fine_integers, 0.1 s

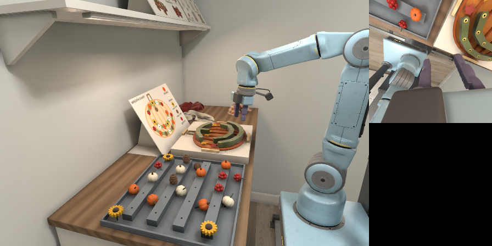R 351 -68 1075, 8 5 -100, 58 -82 0, 43. Base. Camera 291 802 1363, 30 -89 -34, -95 -31 -4
35137,-6763,107544,-29631,-9458,-1456,4299,0,0,0

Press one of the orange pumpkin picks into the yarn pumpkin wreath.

36480,-2668,104337,-27826,-13093,-1964,4299,-1,-20,0
